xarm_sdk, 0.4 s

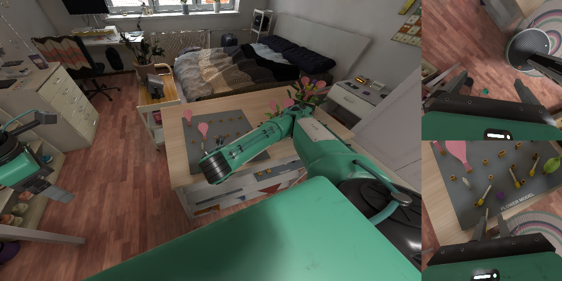R 415 -148 921, 49 -22 -84, -41 -91 0, 26. L 411 286 1103, -1 1 -100, -83 -55 0, 110. Base. Camera 137 -18 1443, 60 -24 -76, -36 -93 1
right.set_servo_cartesian([415.3, -148.4, 920.6, 179.9, -32.5, -24.4])
right.set_gripper_position(201)
left.set_servo_cartesian([411.5, 286.3, 1102.9, 179.9, 0.5, -56.5])
left.set_gripper_position(850)
base.move(0.0, 0.0, 0.0)

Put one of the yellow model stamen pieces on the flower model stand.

right.set_servo_cartesian([399.4, -98.4, 891.6, 180.5, -37.0, -41.0])
left.set_servo_cartesian([411.1, 287.4, 1102.9, 179.9, 0.4, -56.4])
base.move(-0.1, 0.1, 0.0)
